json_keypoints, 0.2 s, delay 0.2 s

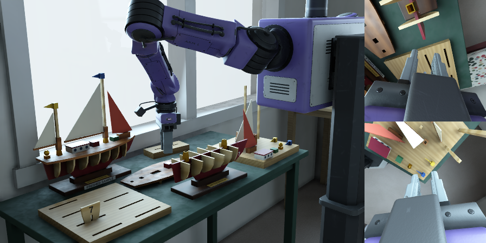R 524 -368 281, 0 0 -100, 81 -58 0, 24. L 388 292 186, 1 -1 -100, -89 45 -1, 30. Base. Camera -640 1109 598, 74 -63 -24, -66 -75 -2
{"right": {"points": [523.5, -367.5, 401.3, 505.6, -354.6, 281.3, 541.5, -380.5, 281.3]}, "left": {"points": [387.4, 292.6, 306.1, 366.0, 303.1, 185.9, 410.3, 280.9, 186.3]}, "base": [0.0, 0.0, 0.000]}

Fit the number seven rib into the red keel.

{"right": {"points": [523.5, -367.5, 401.4, 505.7, -354.5, 281.4, 541.6, -380.4, 281.4]}, "left": {"points": [391.3, 403.4, 278.6, 366.2, 405.4, 158.7, 415.6, 401.2, 158.6]}, "base": [-0.1, 0.0, 0.000]}
